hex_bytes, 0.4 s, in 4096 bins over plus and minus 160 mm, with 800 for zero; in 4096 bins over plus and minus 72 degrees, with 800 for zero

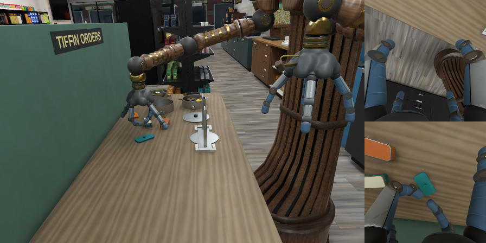R -213 455 1105, 0 100 0, -59 0 -80, 18, tips 0 -19 163, 146 0 157, 0 19 163, -146 0 157. L 344 259 666, 0 100 0, -91 0 41, 195, tips 0 110 179, 110 0 179, 0 -110 179, -110 0 179. Base. Camera 537, -2 38 93, 100 5 0

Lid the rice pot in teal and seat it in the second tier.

7FB800882804802801E058007DF80480080080080081C7F78008008008047FF803800800800000800800800800800800800800800800800800800800800
